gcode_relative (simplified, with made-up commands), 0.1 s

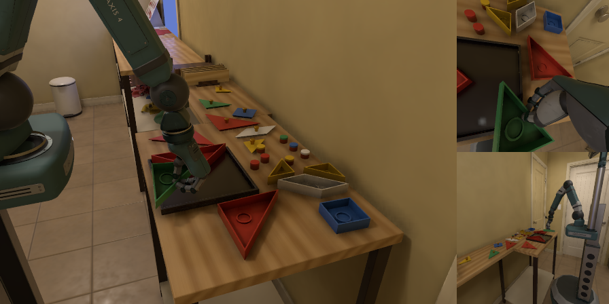R 384 -68 82, -34 39 -85, 63 -58 -52, 0, tips 16 32 125, 22 45 119, 5 44 117. Base. Camera 266 -731 532, 29 83 -48, 94 -34 -1

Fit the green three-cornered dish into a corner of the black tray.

G91 G1 X1.7 Y7.2 Z0.2 A-1.2 B-0.7 C7.7 S0.0
M100 (thumb) -1.1 -4.4 0.7
M100 (middle) -0.3 2.7 0.5
